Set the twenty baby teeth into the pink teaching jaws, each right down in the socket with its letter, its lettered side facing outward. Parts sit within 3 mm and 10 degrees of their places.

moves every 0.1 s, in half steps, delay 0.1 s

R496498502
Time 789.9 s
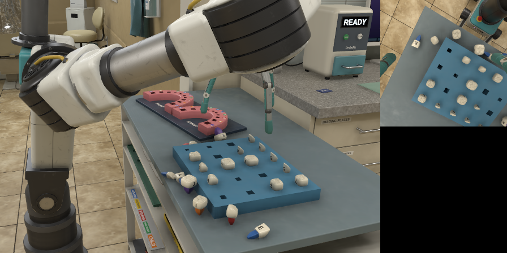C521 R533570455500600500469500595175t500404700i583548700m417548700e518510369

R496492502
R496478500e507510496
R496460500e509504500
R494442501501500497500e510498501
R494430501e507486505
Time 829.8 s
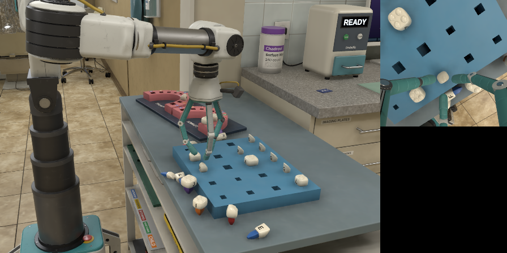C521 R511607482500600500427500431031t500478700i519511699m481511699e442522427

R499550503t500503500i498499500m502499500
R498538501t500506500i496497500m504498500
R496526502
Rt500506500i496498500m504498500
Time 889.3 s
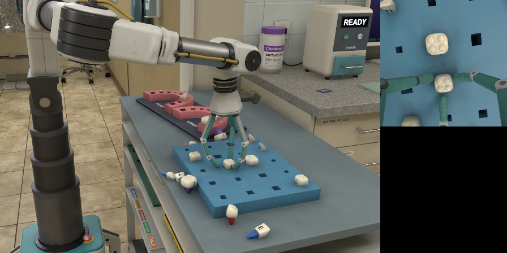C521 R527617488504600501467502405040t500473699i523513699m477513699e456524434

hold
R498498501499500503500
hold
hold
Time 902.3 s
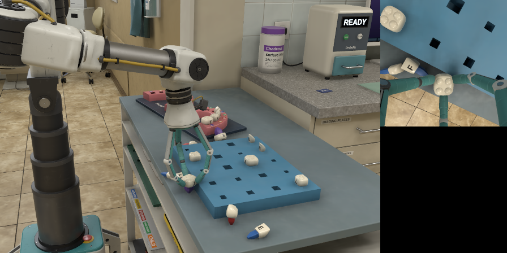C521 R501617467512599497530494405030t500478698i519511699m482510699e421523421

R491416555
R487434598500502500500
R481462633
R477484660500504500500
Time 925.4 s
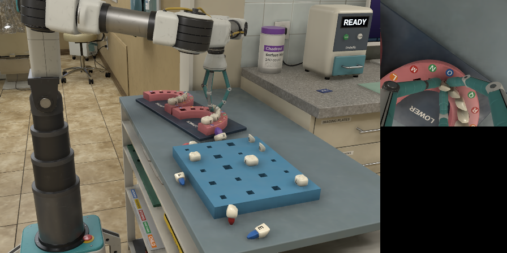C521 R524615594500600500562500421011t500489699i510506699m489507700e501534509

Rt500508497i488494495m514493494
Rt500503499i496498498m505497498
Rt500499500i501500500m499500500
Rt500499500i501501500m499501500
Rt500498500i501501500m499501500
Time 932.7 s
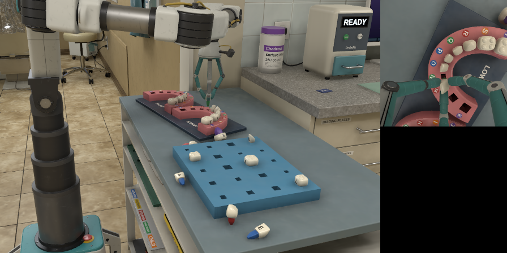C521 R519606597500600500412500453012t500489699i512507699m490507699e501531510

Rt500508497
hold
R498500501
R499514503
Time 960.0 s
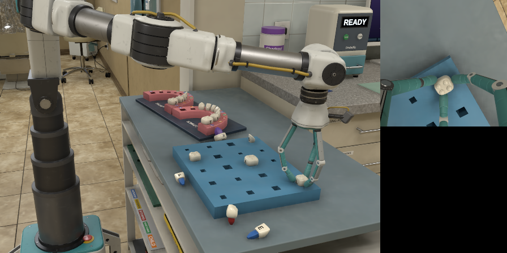C521 R572617467500600500433500426027t500481700i518511699m483510700e482531459

Rt500509497i488493496m512492495
R496484500t500512496i484491495m516490494
R496460502
R492430506499502498500t500510497i488493496m513492495e499468494
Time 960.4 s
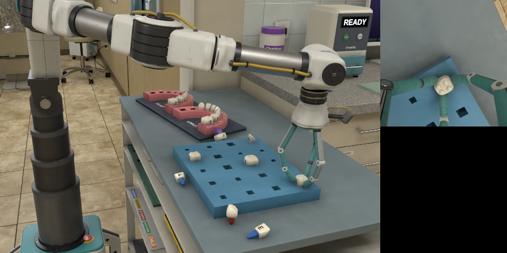C521 R572617467500600500433500426024t500482699i517510699m485509699e482531459

R489404517499506498500t500508498i491495497m510493496
R472404545500516500500
R453428582500530500500
R435458616501544502500
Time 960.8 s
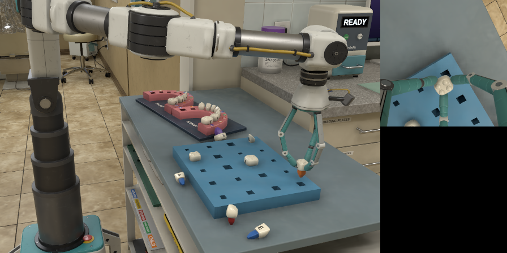C521 R571605469501600500431500428024t500482699i517510699m485509699e481525456

R425480638500552500500
R419490646501556502500
R417494649501556502500
R416496647501558502500
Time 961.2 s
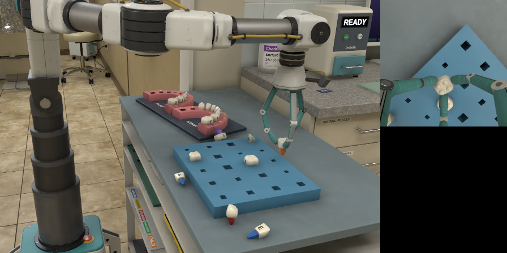C521 R561600489501600500415500447024t500482699i517510699m485509699e478523453

R417498649501558502500
R417498649501558502500e522500529
R417498649503558501500
R417498649502558499500
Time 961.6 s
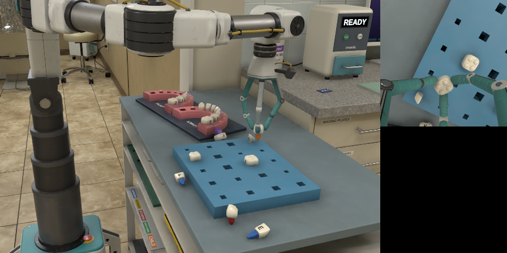C521 R549600512500600500403500476024t500482699i517510699m485509699e480524455

R417496649500558500500
R417496649501558502500
R419496648501558502500t500510497i488493496m513491495
R419498648501558502500t500509498i490494497m511492496e543504579
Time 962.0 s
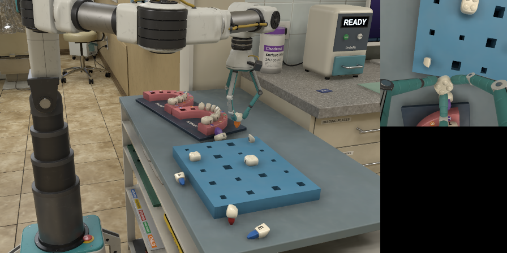C521 R535600539500600500401500511024t500482699i517510699m485509699e488524466

R417498649500558500500e543502588
R417498649500558500500t500508497i491495497m510493496e541500594
R417498649502558499500t500509497i490494497m511492496
R419498648503558501500t500510497i488493496m512491495
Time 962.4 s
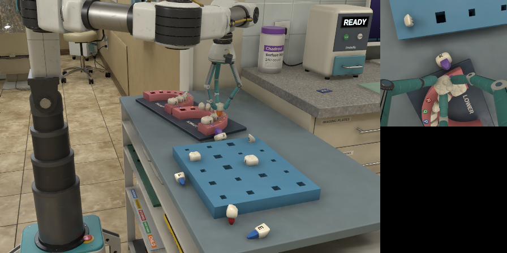C521 R525600560500600500407500538024t500482699i517510699m484509699e494524477

R419498648503558501500t500508498i491495497m510493496
R420500643501556502500
R424504637501552502500
R435516612500544500500
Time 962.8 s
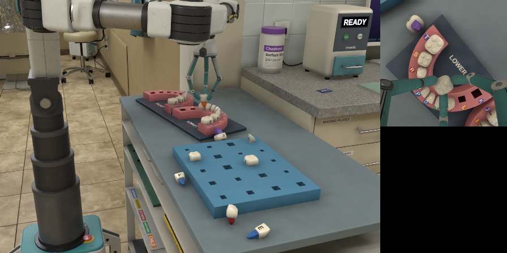C521 R511600586500600500426500567024t500482699i517510699m484509699e501526501

R456532578502530499500
R473538542502518499500
R487528518
hold
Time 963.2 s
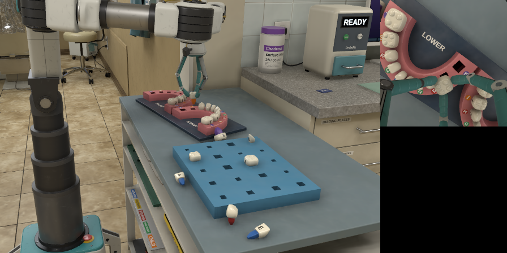C521 R505604599500600500438500578024t500482699i517510699m484509699e501528510

hold
hold
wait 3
R497498499
hold
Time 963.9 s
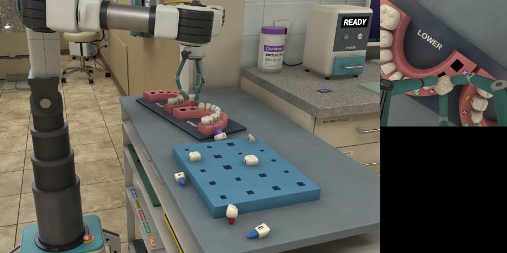C521 R505606599500600501439499579024t500482699i517510699m484509699e501529510

hold
R500510500497500499500
R503522501497498499500
R501532502
R501534502
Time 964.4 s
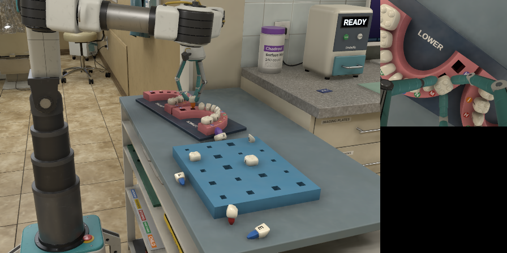C521 R505608599500600500438500579024t500482699i517510699m484509699e501530511

R498532501
R498528501t500506499i493495498m508494498
R496522502t500502499i498498499m503498499
R498514501t500499500i501500500m499500500
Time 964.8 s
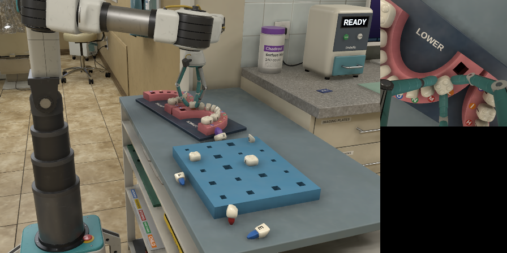C521 R505613599500600500438500578025t500482699i517510699m484509699e501533511

Rt500499500i501501500m499501500
Rt500498500i502501500m499501500
Rt500498500i502501500m498501500
Rt500494500i505503500m494503500
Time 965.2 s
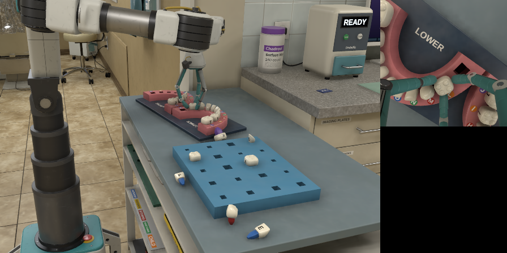C521 R505615599500600500438500578029t500479699i519511699m483510700e501534511

R496498502i504502500
Rt500496500
Rt500498500
hold
R496498502
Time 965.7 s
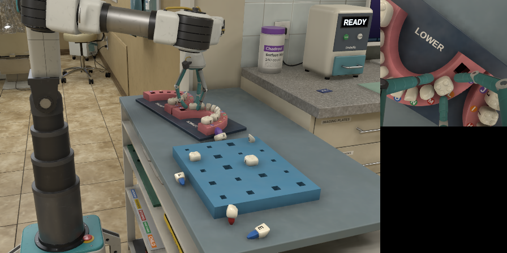C521 R505615599500600500438500578041t500473699i523514699m477513700e501534511

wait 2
R496472502
R501448493
R518440458505504504500
R540452415509506509500t500498501i502501501m498501500e491480396
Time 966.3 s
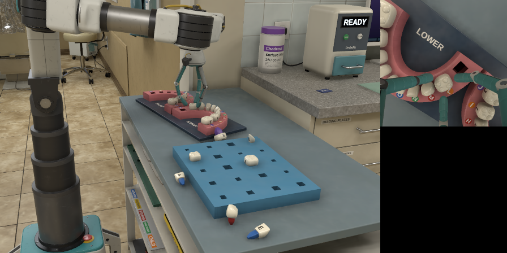C521 R505611599500600500438500579041t500473699i523514699m477513700e501532511

R562472374513510511500
R572486350517512514500t500499500m499501500
R573494340516512517500
R575498339516512517500
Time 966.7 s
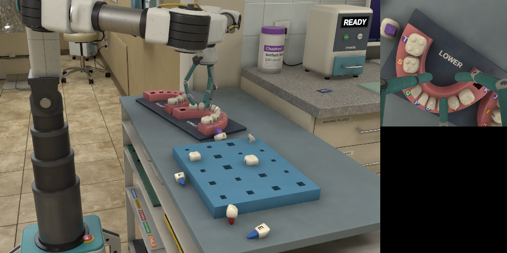C521 R514606580494600507442491581044t500471700i525514700m475514700e498530492

R574502347515512515500
R567510359512510514500
R549526397510508510500
R530538434
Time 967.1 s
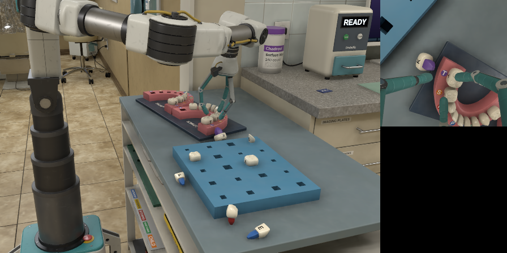C521 R525607556486598516449479583044t500472699i525514700m475514700e490532470

R513536470
hold
hold
hold
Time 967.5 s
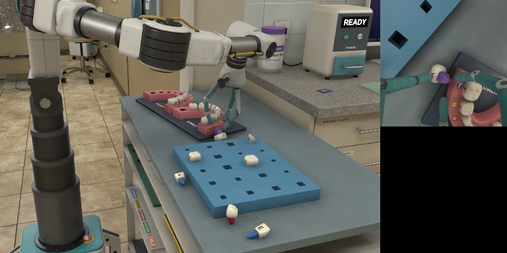C521 R527612550485597519450476584044t500472699i525514700m475514700e486535465

hold
R495520503496498497500
R494542501495494496500
R494560501495494496500
R496560500496496497500
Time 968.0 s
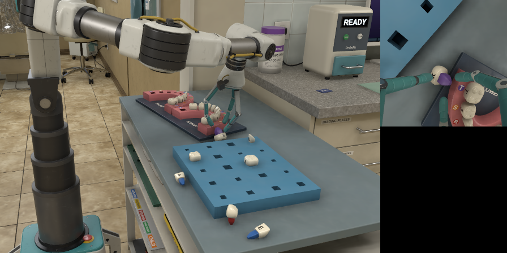C521 R527615550486597517449478583044t500472699i525514700m475514700e486536466

R497544499
hold
R498506501
hold
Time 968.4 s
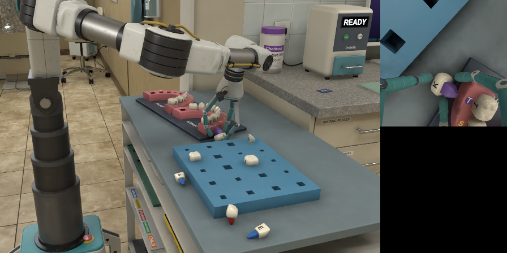C521 R527623550486598515448479583044t500472699i525514700m475514700e487538467

Rt500502500i497498500m503498500
Rt500505500i495497500m505497500
hold
Rt500505500i495497500m505497500
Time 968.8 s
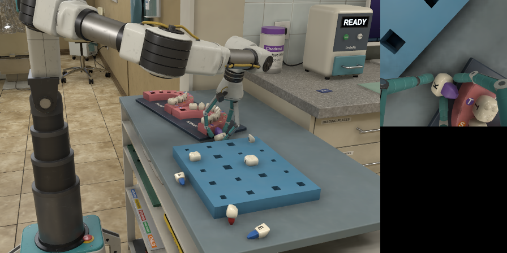C521 R527623550486598515448480583037t500475699i521512700m479512700e487539467

Rt500505500i495497500m505497500
Rt500500501i499499500m501500500
Rt500504498i493496497m507496497
Rt500510497i486492495m513492495
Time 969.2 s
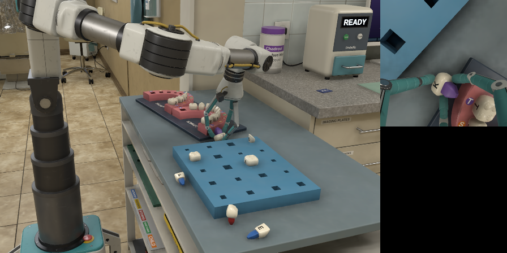C521 R527623550486598515448480583033t500477700i520511700m480512700e487539467

Rt500515495i481489493m518489493
Ri483490494
Rt500513496
Ri484489494
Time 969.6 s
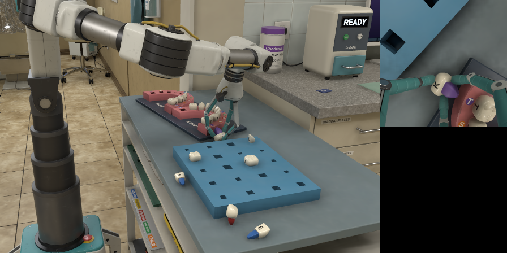C521 R527623550486598515448480583029t500479699i517511699m482511699e487539467

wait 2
R498476496
R497454490499500498500e498476488
R497436474494500494500
R495434457486500487500
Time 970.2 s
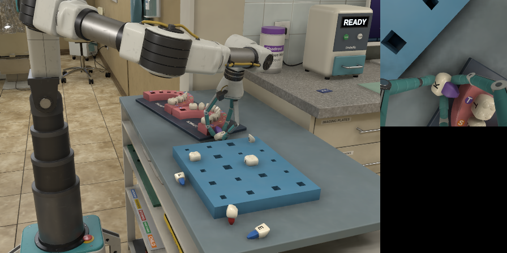C521 R527620549487598515448480583028t500479699i517511699m482511699e486536465

R493450445478500480500
R494468438470500473500
R494484438465500469500
R494492438464500467500
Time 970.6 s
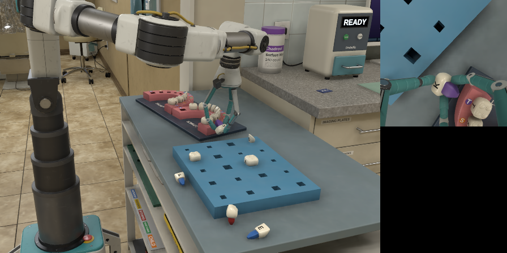C521 R527613540497600503446496584028t500479699i517511699m482511699e484530461

R493498440463500465500
R492498443463500465500
R490502444461500466500i485488493m515489494
R493502445462500468500
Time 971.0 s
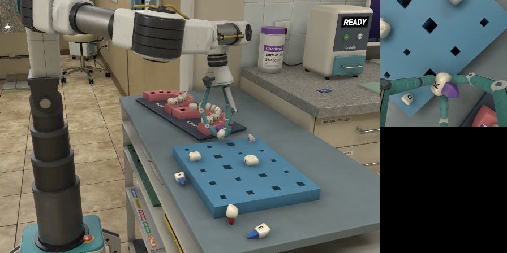C521 R527613530513598486447519583028t500479699i517511699m482511699e483528459

R492504447464500467500
R494504451465500469500
R493504458471500472500
R495502469477500478500e506500511
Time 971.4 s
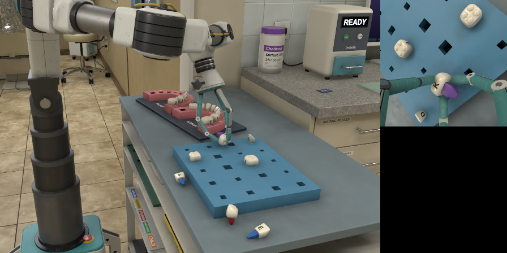C521 R527613519531588465454547576028t500478699i517510699m482510699e484528461

hold
R497498490492500493500
hold
R497498499
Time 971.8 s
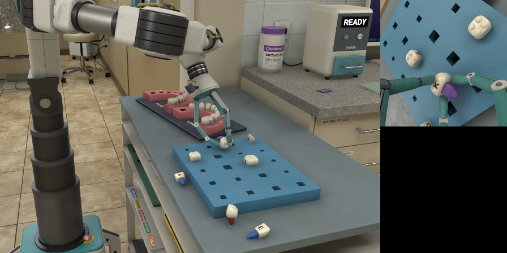C521 R527613515538583458458556571028t500478699i517510699m482510699e485527462

hold
hold
R496506502
R496514502t500510497i489491496m512492496
R496514502t500503499i496497499m504497499
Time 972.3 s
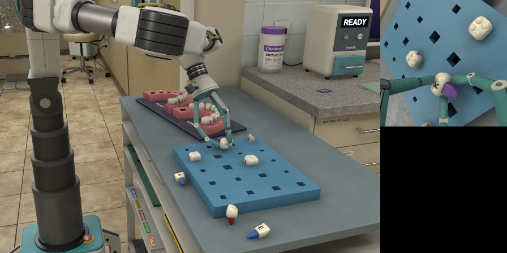C521 R527614515538582457458556571028t500478699i517510699m482510699e485527462

Rt500499500i501500500m499500500
Rt500499500i501501500m499501500
Rt500498500i501501500m498501500
Rt500498500i502501500m498501500
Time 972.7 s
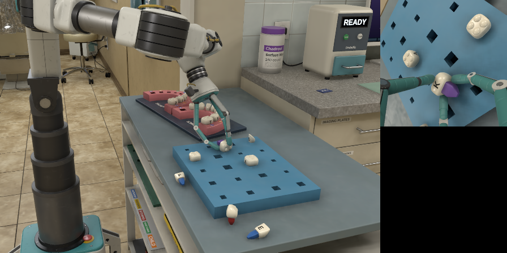C521 R527615515538582457458556571032t500477699i519511699m481511699e485528462

Rt500494500i506503500m495503500
Rt500492500i509505500m492505500
Ri508504500m493504500
Ri505503500
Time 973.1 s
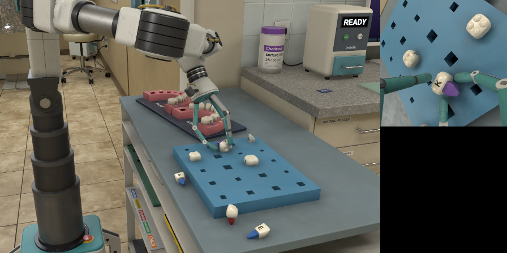C521 R527615515538582457458556571049t500468699i526515699m473516699e485528462

R498498501t500498500i504503500
Rt500499501
Ri504503501
R498496501
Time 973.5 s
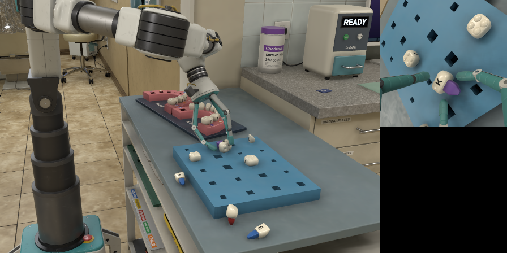C521 R527615515538582457458556571052t500467699i527515699m472516699e485528462

hold
R498494501i504503501
Ri503503501
Ri503503501
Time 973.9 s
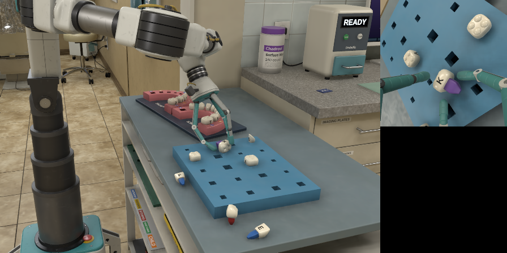C521 R527615515538582457458556571054t500467700i529516699m472516699e485528462

R496496502
hold
hold
Ri501502500
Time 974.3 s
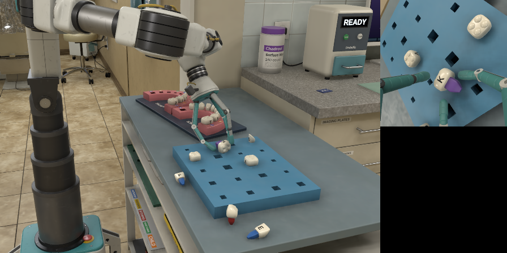C521 R527615515538582457458556571054t500467700i530517700m472516699e485528462

hold
Ri500502500
hold
Ri499501500
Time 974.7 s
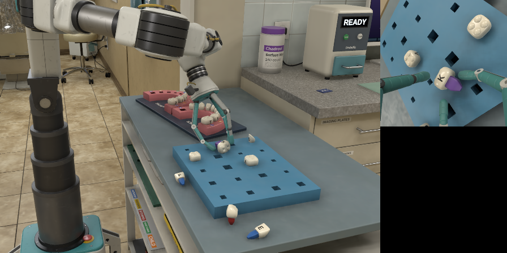C521 R527615515538582457458556571055t500467700i530518700m472516699e485528462

hold
hold
Ri499500500
hold
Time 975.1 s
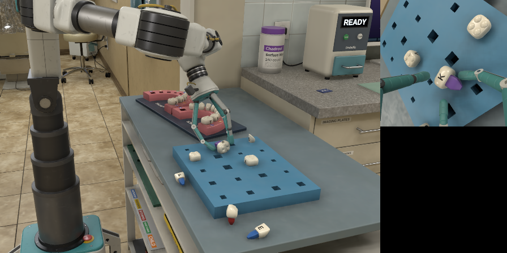C521 R527615515538582457458556571054t500467700i530518700m472516699e485528462

Ri498500500
hold
hold
Ri500499500
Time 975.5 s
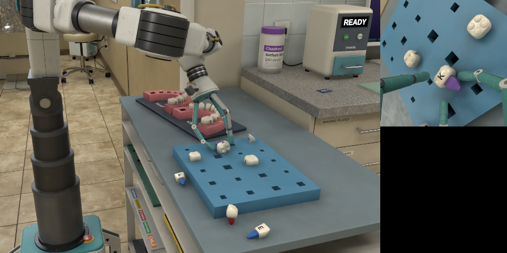C521 R527615515538582457458556571054t500467700i529518700m472516699e485528462

hold
hold
R498472501
R497446499503502501500
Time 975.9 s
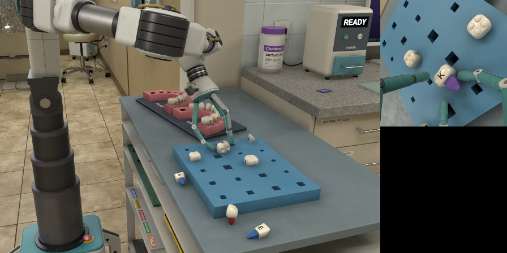C521 R527615515538582457458556571053t500467700i529517700m472516699e485528462

R499434498520514503500
R499442494537528505500t500498500i501501500m498501500
R501462488550540509500
R501478486558548514500
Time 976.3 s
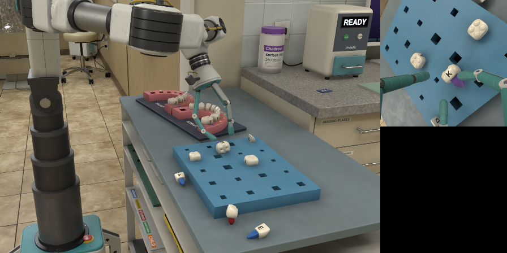C521 R527606515533587464463547580055t500466700i529517700m471517699e482525458

R503488485560552518500
R504492486559554521500
R504494486555556523500
R502494487553556526500
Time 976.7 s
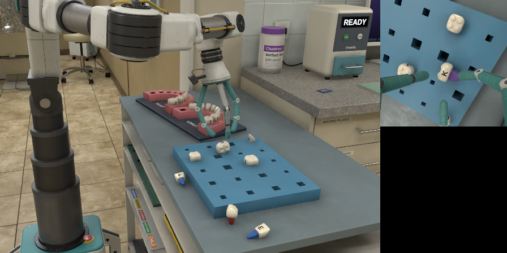C521 R527606514518598487486516598057t500465700i530518700m470517699e473525447

R504494486550556530500e456500460
R503496485549556533500
R504498486547556536500
R503500485544556540500
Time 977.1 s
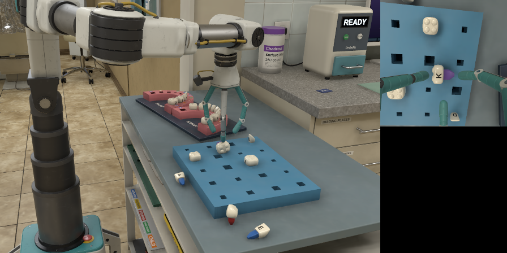C521 R526605513501599512517488598057t500465700i530518700m470517699e465526441

R504500486540554544500
R502500487538552545500
R501500490531544540500
R501500493524534532500
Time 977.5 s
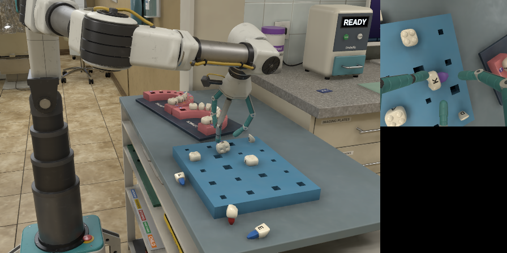C521 R526605512484591538552475582057t500465700i530518700m470517699e462528438

R500498496514520522500
hold
hold
hold
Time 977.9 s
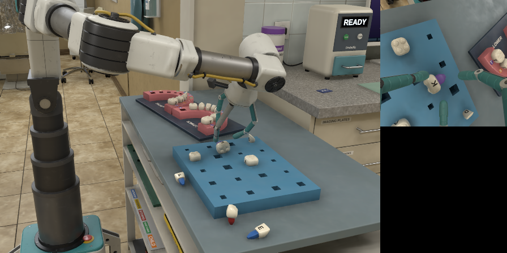C521 R526605512479587545561475575057t500465700i530518700m470517699e462529438

hold
R492518502500514500500
R489536501500524500500
R489556501500524500500
R491558500
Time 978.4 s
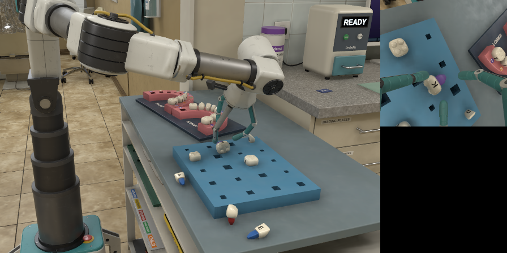C521 R526607512481587546565475572057t500465700i530518700m470517699e461530437

R496544502
hold
hold
hold
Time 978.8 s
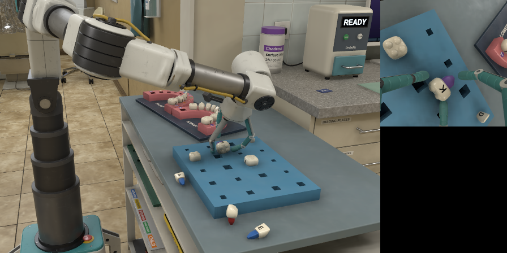C521 R525615512484587548569475568057t500465700i530518700m470517699e460531437

Rt500503500i497498500m502499500
Rt500505500i496497500m504498500
Rt500505500i496497500
R496498502t500506500i495497500m504498500
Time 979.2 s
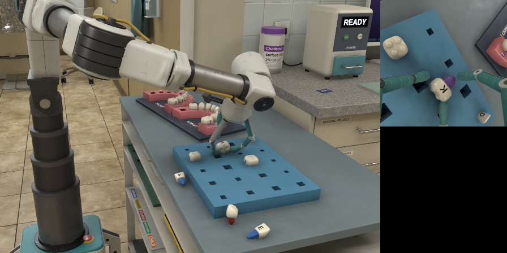C521 R525616512484587548569475568050t500469700i527516700m472516699e460531437

Rt500506500i495497500m504498500
Rt500505500i495497500m504498500
Rt500506500i495497500m504498500
Rt500501500i495497500m499500500
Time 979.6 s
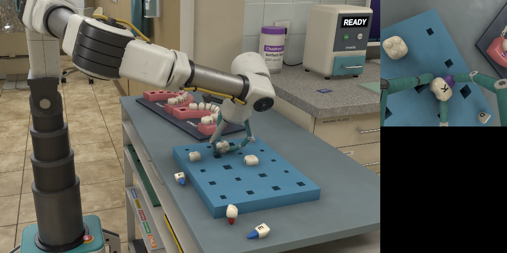C521 R525616512485587548569475568040t500474700i522512700m476515699e459531437

Rt500502500i499499500m501499500
Rt500506498i493496498m508494498
Rt500511497i488493496m514491496
hold
